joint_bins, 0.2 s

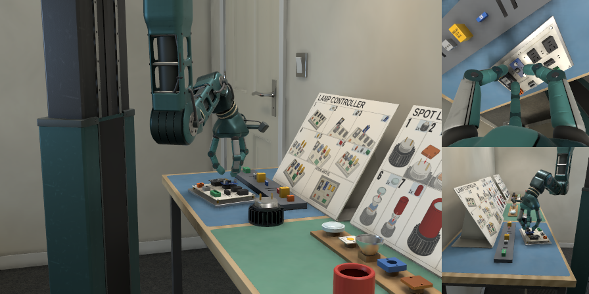R joints -90 -5 116 -18 -76 -154, 113 326 70, 0 0 -100, -46 -89 0, 32, tips 0 -24 153, 22 12 153, -21 12 152. Torso joints 744. Base. Camera 508 -1041 378, -29 94 -17, 96 29 -1

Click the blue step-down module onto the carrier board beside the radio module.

128 126 124 128 134 130 55 128 128 128 128 128 128 128 128 128 128 128 128 128
